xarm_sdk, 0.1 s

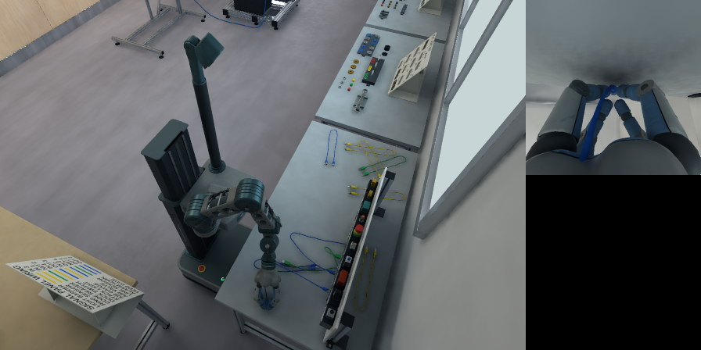R 447 -312 33, 28 -69 -67, 83 -17 53, 16, tips 0 -19 157, 20 0 157, 0 16 156, -15 0 155. Base. Camera 589 -611 1385, -27 53 -81, 90 44 -1
arm.set_servo_cartesian([446.7, -311.9, 33.4, 141.8, 31.8, 55.8])
arm.set_gripper_position(87)
arm.move_thumb(0.0, -19.4, 157.0)
arm.move_index(19.7, 0.0, 157.3)
arm.move_middle(0.0, 16.1, 155.8)
arm.move_ring(-15.0, 0.0, 155.1)
base.move(0.0, 0.0, 0.0)

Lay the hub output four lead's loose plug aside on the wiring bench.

arm.set_servo_cartesian([446.7, -311.9, 28.2, 141.9, 31.7, 56.0])
arm.set_gripper_position(73)
arm.move_thumb(0.0, -16.0, 156.1)
arm.move_index(14.8, 0.0, 155.3)
arm.move_middle(0.0, 16.5, 155.1)
arm.move_ring(-16.1, 0.0, 155.1)
